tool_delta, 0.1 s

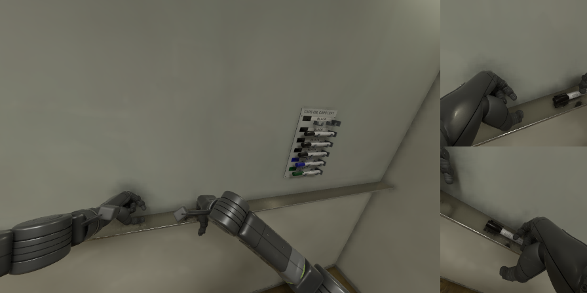R -38 412 377, -20 97 15, -24 -20 95, 40, tips 15 9 125, 15 85 126, 6 43 74, -10 40 66, -21 39 60. L -217 376 359, 42 80 43, 26 34 -90, 12, tips 15 -28 124, 15 -66 125, 7 -44 74, -10 -40 66, -21 -39 60. Base. Head -17 6. Camera 1232, 3 35 94, 100 -8 0

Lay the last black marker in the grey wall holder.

R501500490506500501499t500499500i500499500m500500500r500500500l500500500 L500500500500500500501t500500500i500500500r500500501l500500500 B500500500
